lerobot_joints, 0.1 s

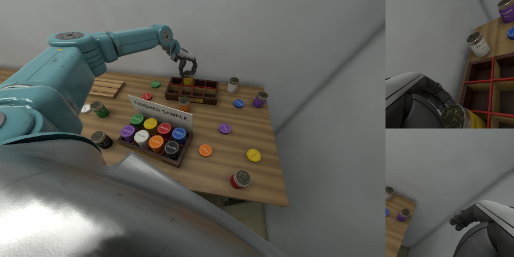R joints 120 31 -60 102 82 -114 66, 452 -137 455, 0 0 -100, 100 0 0, 96, tips 15 -12 123, 21 106 124, 4 106 125. L joints 88 53 -88 65 96 -46 -13, 636 375 98, 0 -1 -100, -93 38 -1, 46, tips 15 -14 124, 21 -75 125, 4 -75 125. Torso joints 305. Base. Head 31 57. Camera 129 37 507, 47 29 -84, 52 -85 0
{"right_j1.pos": 120.2, "right_j2.pos": 30.9, "right_j3.pos": -60.0, "right_j4.pos": 101.6, "right_j5.pos": 82.0, "right_j6.pos": -114.3, "right_j7.pos": 65.8, "right_grip.pos": 100, "right_thumb_x.pos": 15.1, "right_thumb_y.pos": -12.0, "right_thumb_z.pos": 123.1, "right_index_x.pos": 21.2, "right_index_y.pos": 105.6, "right_index_z.pos": 124.3, "right_middle_x.pos": 4.1, "right_middle_y.pos": 106.3, "right_middle_z.pos": 125.3, "left_j1.pos": 87.8, "left_j2.pos": 52.7, "left_j3.pos": -88.3, "left_j4.pos": 65.2, "left_j5.pos": 96.2, "left_j6.pos": -45.5, "left_j7.pos": -13.5, "left_grip.pos": 48, "left_thumb_x.pos": 15.1, "left_thumb_y.pos": -14.1, "left_thumb_z.pos": 124.5, "left_index_x.pos": 21.3, "left_index_y.pos": -75.3, "left_index_z.pos": 125.2, "left_middle_x.pos": 4.1, "left_middle_y.pos": -75.1, "left_middle_z.pos": 125.1, "t1.pos": 305.0, "forward.pos": 0.0, "left.pos": 0.0, "turn_left.pos": 0.0, "pan.pos": 31.5, "tilt.pos": 56.9}

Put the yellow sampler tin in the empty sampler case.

{"right_j1.pos": 120.2, "right_j2.pos": 30.9, "right_j3.pos": -60.0, "right_j4.pos": 101.6, "right_j5.pos": 82.0, "right_j6.pos": -114.3, "right_j7.pos": 65.8, "right_grip.pos": 100, "right_thumb_x.pos": 15.0, "right_thumb_y.pos": -12.0, "right_thumb_z.pos": 123.1, "right_index_x.pos": 21.2, "right_index_y.pos": 105.6, "right_index_z.pos": 124.3, "right_middle_x.pos": 4.0, "right_middle_y.pos": 106.3, "right_middle_z.pos": 125.3, "left_j1.pos": 86.1, "left_j2.pos": 52.2, "left_j3.pos": -88.1, "left_j4.pos": 64.3, "left_j5.pos": 96.2, "left_j6.pos": -44.1, "left_j7.pos": -14.3, "left_grip.pos": 33, "left_thumb_x.pos": 15.3, "left_thumb_y.pos": -21.3, "left_thumb_z.pos": 124.5, "left_index_x.pos": 21.3, "left_index_y.pos": -71.3, "left_index_z.pos": 125.2, "left_middle_x.pos": 4.4, "left_middle_y.pos": -72.4, "left_middle_z.pos": 125.0, "t1.pos": 305.0, "forward.pos": 0.0, "left.pos": 0.0, "turn_left.pos": 0.0, "pan.pos": 31.6, "tilt.pos": 56.8}
